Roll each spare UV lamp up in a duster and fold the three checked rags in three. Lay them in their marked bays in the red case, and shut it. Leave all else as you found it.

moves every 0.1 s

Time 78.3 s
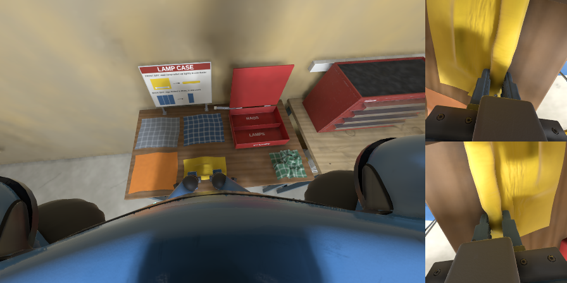C562 R506725307497595532490468594023e569646242 L471725303497595531510531406023e430645222 E494563

R499499501489500499500 L500499501489500499500
R500499502487500499500 L500499502486500499500
R500498502485500498500 L500498502485501499500
R500498501484500498500 L500498501484500498500
R499498501483500498500 L500498501484500498500
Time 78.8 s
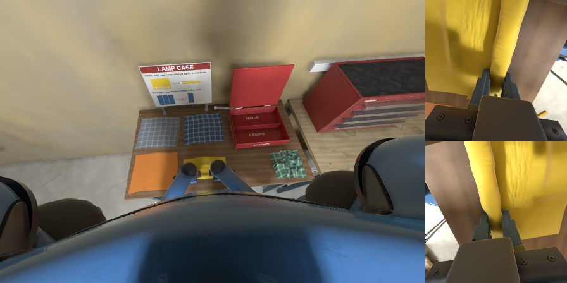C562 R506724308500600505490495599023e560648246 L471724304500600504510504401023e438648229 E494563

R499497501483500498500 L500497501483500499500
R499497502483500498500 L500497502482500498500
R500497502482500498500 L500497502482500498500
R500497502482500498500 L500497502482500498500
R500498501482500498500 L500499502482500498500
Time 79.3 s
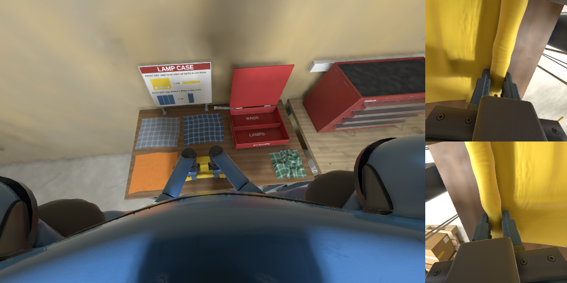C562 R506723309503596471490529595023e549649260 L471723305503595470510470405023e446649246 E494563

R499499501482500498500 L500500501482500498500
R500500501483500498500 L500499501483500499500
R500499501483500498500 L500499502484500499500
R500499501484500499500 L500499502485500498500
R499499501485500499500 L500499502485500498500
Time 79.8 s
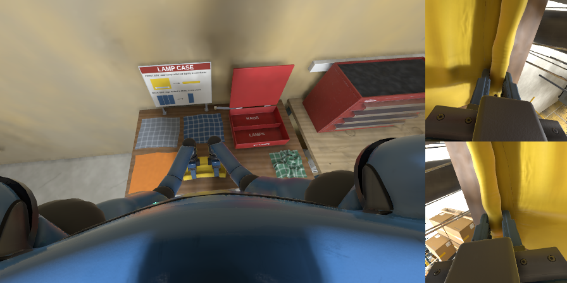C562 R506723309506581442492558581023e539645277 L471723306506581442508442419023e450646265 E494563

R500499501487500498500 L500499501486500499500
R500499501488500499500 L500499501489500499500
R500500501493500500500 L500500501494500499500
L500500500
R500499499 L501499499500500500500
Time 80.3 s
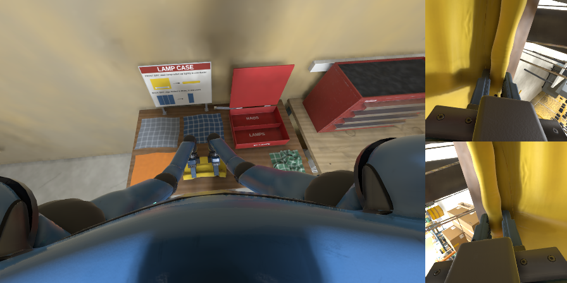C562 R506723310507572431493569572023e534640289 L471723306507572431507431428023e452642277 E494563

hold
L500500499
hold
hold
hold
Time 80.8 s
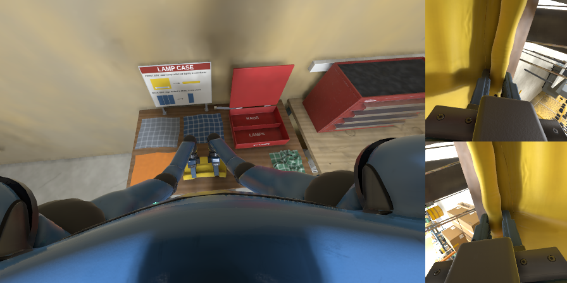C562 R506723310507572431493569572023e534640288 L471723306507572431507431428023e452642278 E494563

hold
L500499499500500500510
L500499500500500500505
hold
L500500500
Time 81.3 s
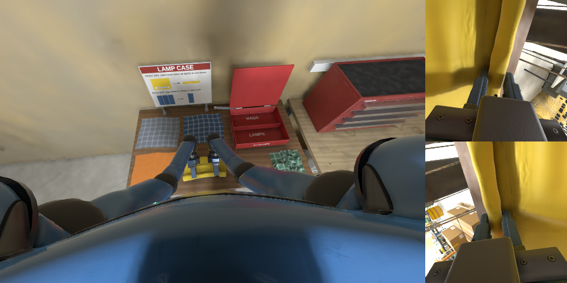C562 R506723310507572431492569572023e534640289 L471722306507572431507431428028e452642278 E494563

hold
hold
L500496503504500500516
L500492506508500501526
L500492505512500502500
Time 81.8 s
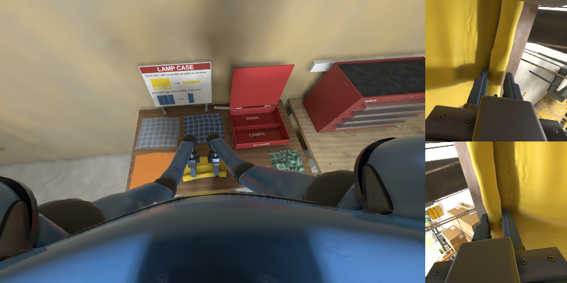C562 R506723310507572431492569572023e534640289 L471720308506578437508437423036e451644274 E494563

L500495502516500502500
L499497499517500502500
L500498498517500501500
L500499498518500501500
L500500498518500502500
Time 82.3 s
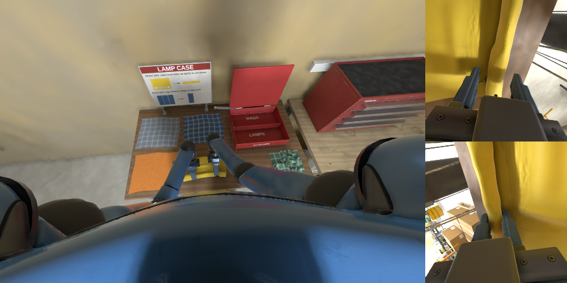C562 R506723310507572431492569572023e534640289 L471719308504594467510466406054e448648254 E494563

L500500498517500502500
L501500498517500502500
L501500498517500502500
L500500498518500502500
L500500498518500502500
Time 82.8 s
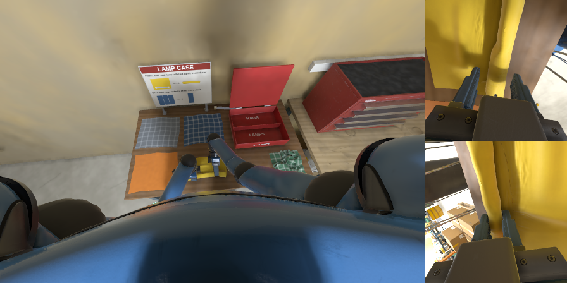C562 R506723310507572431492569572023e534640289 L471719307499600500510500401054e442649236 E494563

L500500498517500502500
L500500498517500501500
L500500498518500501500
L500501498518500502500
L500501498518500502500
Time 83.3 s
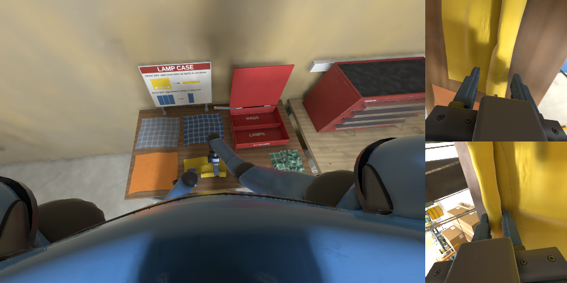C562 R506723310507572431492569572023e534640289 L471719306496594533510533406054e431645222 E494563

L500503499517500502500
L499505501517500502496
L499505502518500502500
L500505502516501501500
L501505503510501500500
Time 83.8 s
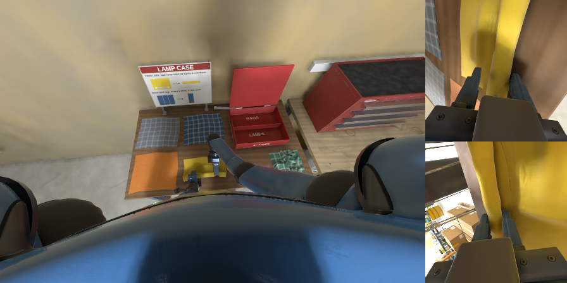C562 R506723310507572431492569572023e534640289 L471722306494580560508561421050e421643221 E494563

L500504503503500500496
L500503503
L500502503500500500496
hold
L499501501500499500496
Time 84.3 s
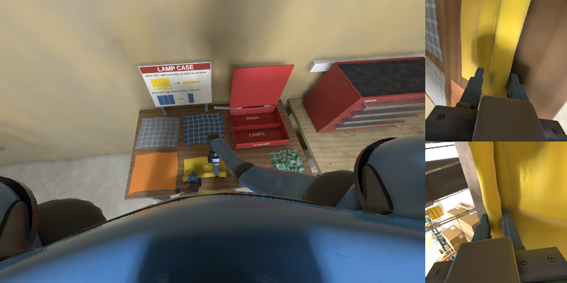C562 R506723310507572431492569572023e534640289 L471723307494579561508561421038e421643222 E494563

hold
hold
hold
L500499500500500500496
hold
L500500500500500500496
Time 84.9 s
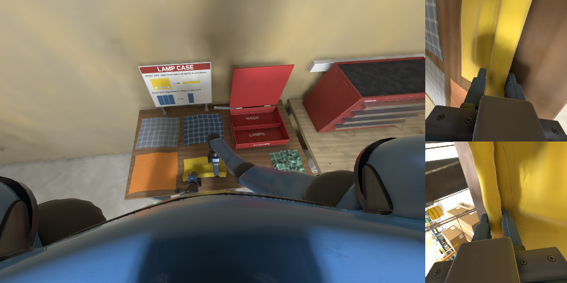C562 R506723310507572431492569572023e534640289 L471723307494579561508561421034e421643222 E494563

hold
L500500500500500500496
hold
L500499500500500500496
hold
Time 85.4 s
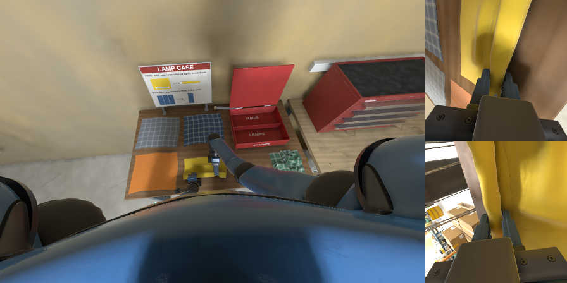C562 R506723310507572431493569572023e534640289 L471723307494579561508561421023e421643222 E494563

L500500500500500500496
hold
hold
hold
R500500499500500500510
R500500500500500500505
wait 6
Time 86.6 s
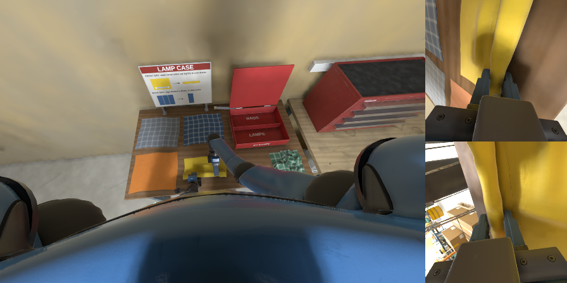C562 R506723310507572431493569572028e534640289 L471723307494579561508561421023e421643222 E494563

R500496503504499500516
R499492506508500500526
R499493505512500501500
R500495502516500502500
R501497499517500502500
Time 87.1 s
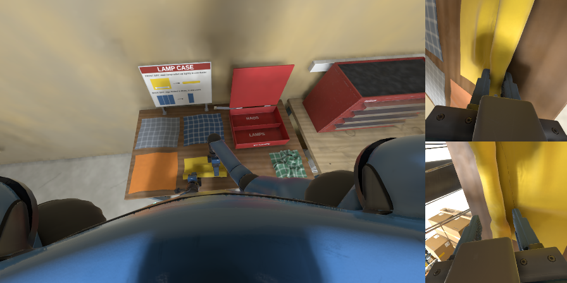C562 R505720312506585448491552585054e539645278 L471723307494579561508561421023e422643222 E494563

R501498498517500502500
R500499498517500502500
R500500498518500502500
R500500498518500502500
R500499498517500502500
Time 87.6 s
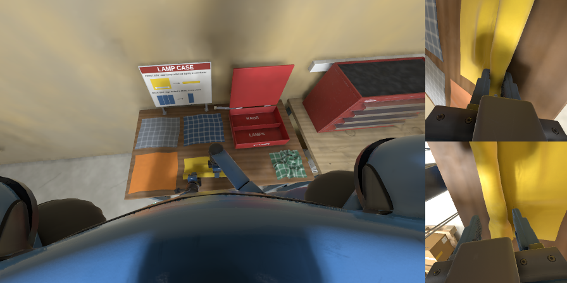C562 R506719311502598480490520597054e549649260 L471723307494579561508561421023e422643222 E494563

R500500498517500502500
R500500498517500502500
R500500498517500502500
R501500498518500502500
R501500498518500502500
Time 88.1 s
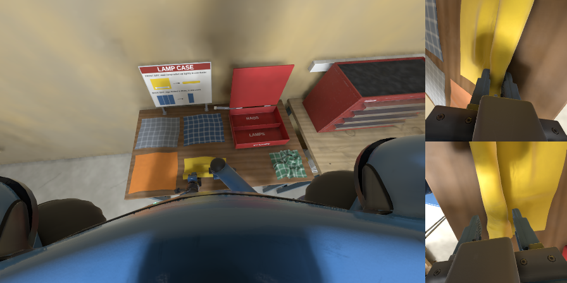C562 R506719310499599513490486599054e560648246 L471723307494579561508561421023e422643222 E494563

R500501498517500502500
R500501498517500501500
R501501499518500501500
R501503500518500502500
R500505501517500502496
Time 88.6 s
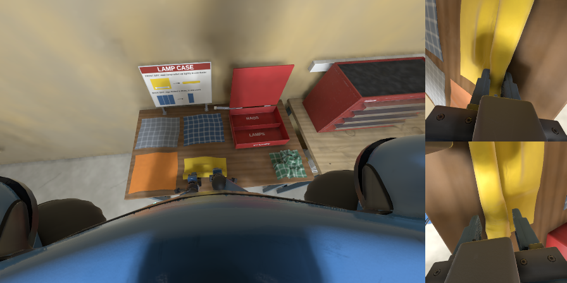C562 R506720309496589546491454588054e572646241 L471723307494579561508561421023e421643222 E494563

R500505502517500502500
R500505502516500502500
R499505503510500502500
R500504503
R500503503501500500496
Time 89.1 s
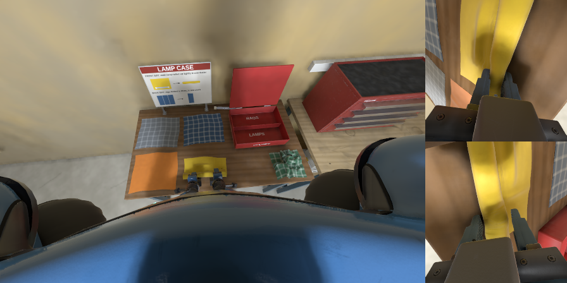C562 R506722311494579561492438578046e576645244 L471723308494579561508561421023e421643222 E494563

hold
R499502503500501500496
hold
R500501502500500500496
R500501501
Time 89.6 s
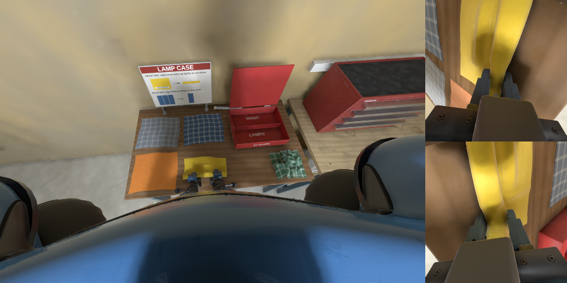C562 R506723311494579561492439578038e576645243 L471723307494579561508561421023e422643222 E494563

R500500500501500500497
hold
R500499500500500500500
hold
hold
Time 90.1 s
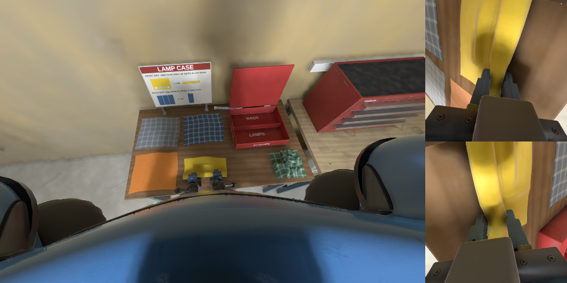C562 R506723311494579562492438578035e576645244 L471723307494579561508561421023e421643222 E494563

R500500500500500500496
hold
R500500500500500500496
hold
R500500500500500500496
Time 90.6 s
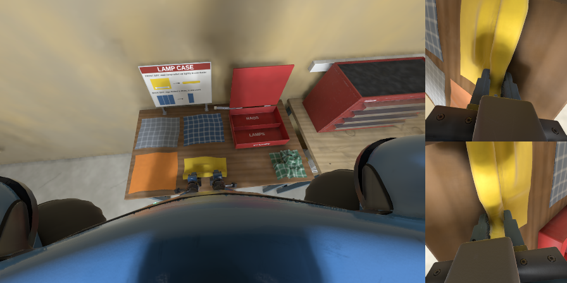C562 R506723311494579562492438578023e576645244 L471723307494579561508561421023e421643222 E494563

hold
R500500500500500500496
hold
R500500500500500500496
hold
hold
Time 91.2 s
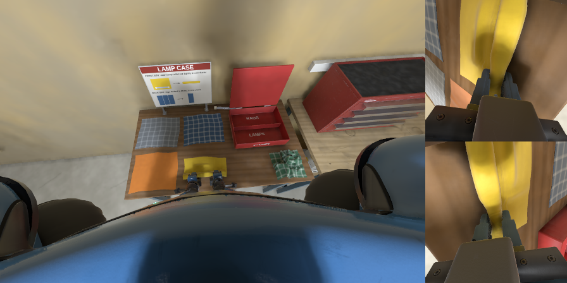C562 R506723311494578562492438578022e576645244 L471723307494579561509561421023e422643222 E494563

hold
R500501500499500500500
R500501500494500499500 L500500500495500500500
R501501500488500498506 L500500500489500499500
R501502501485500498500 L500499500485501499500
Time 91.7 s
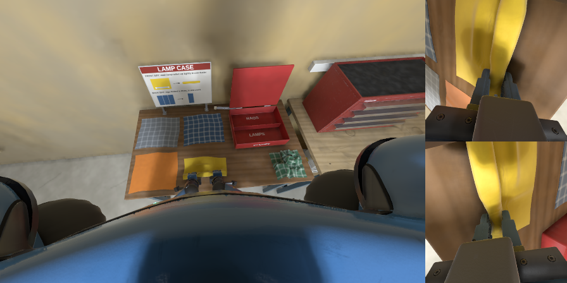C562 R505722311495585553491447584021e574645243 L471723307494585552509552415023e424644221 E494563

R500502500484500498500 L500499500484501499500
R501502500483500498500 L501500500484500499500
R501503500482500498500 L501500501483500499500
R500503500482500498506 L500500501482501498500
R500503500481500498500 L500499500482501498500
